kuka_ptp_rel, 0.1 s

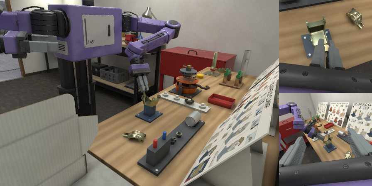R joints 85 138 87 133 20 -79 109, 301 -339 365, 46 88 -7, 88 -47 -6, 94. L joints 86 39 69 136 6 81 65, 405 24 132, 58 -29 -76, -43 -90 1, 10. Torso joints 794. Base. Camera 885 -646 460, -56 73 -39, 79 62 4

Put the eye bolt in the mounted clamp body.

R: PTP_REL {A1 0.00, A2 -0.06, A3 -0.01, A4 -0.04, A5 -0.01, A6 0.02, A7 -0.01}
L: PTP_REL {A1 -0.09, A2 -0.11, A3 -0.01, A4 -0.22, A5 0.00, A6 -0.11, A7 0.02}
L: GRIP(0.0)
